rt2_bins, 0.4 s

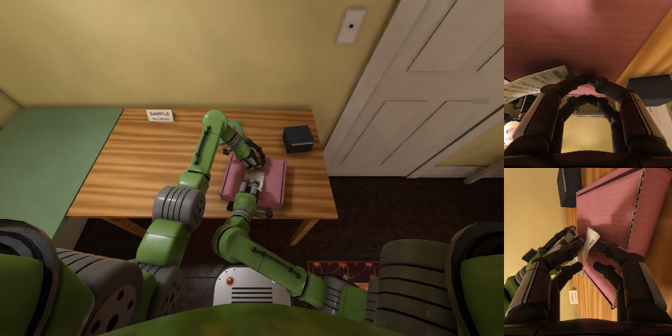R 417 -1 117, 86 -21 -46, -47 2 -88, 15, tips 19 -16 146, 18 15 146, -18 16 147, -18 -16 147. L 543 -32 90, -10 -61 -79, 99 -16 0, 0, tips 18 5 145, 18 -5 145, -18 -5 145, -18 4 145. Base. Head 0 57. Camera 101 0 740, 54 0 -84, 0 -100 0

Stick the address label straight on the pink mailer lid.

0 129 128 129 125 128 130 224 128 128 128 128 129 128 128 128 128 128 128 128 129 129 131 128 128 128 255 128 128 128 128 128 128 128 128 128 128 128 128 128 128 128 128 128
